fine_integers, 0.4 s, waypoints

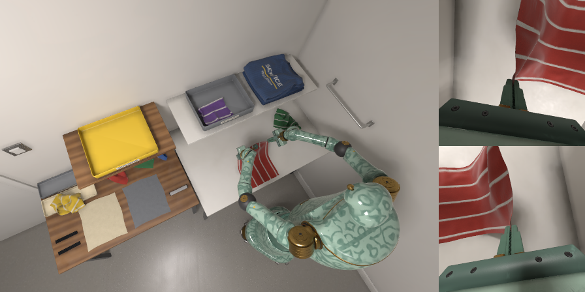R 599 -104 917, 36 35 -87, 92 1 38, 2. L 597 136 919, 38 -9 -92, -92 0 -38, 2. Base. Camera 218 610 2344, 32 -24 -92, -46 -89 7
59867,-10438,91750,20466,22109,8053,186,59745,13557,91945,-20264,20574,-4999,193,0,0,0

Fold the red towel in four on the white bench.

61100,-10452,91818,19766,21529,8823,288,61025,13703,91879,-19662,19914,-5808,295,8,10,1
